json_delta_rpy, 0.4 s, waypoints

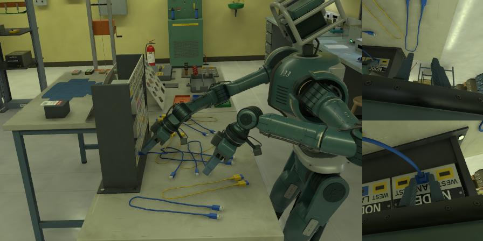R 648 61 979, 71 1 -70, 0 100 1, 25. L 421 370 1059, 56 -14 -82, 26 97 1, 37. Base. Camera 481 1387 1615, 2 -93 -37, -100 0 -3

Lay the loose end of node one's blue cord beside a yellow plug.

{"right": {"position": {"x": -72.6, "y": -6.1, "z": 16.1}, "rotation": {"roll": -0.3, "pitch": 0.0, "yaw": 8.8}, "grip": 0.06}, "left": {"position": {"x": -0.1, "y": 0.0, "z": 0.0}}, "base": {"forward": 0.1, "left": 0.0, "turn_left": 0.0}}
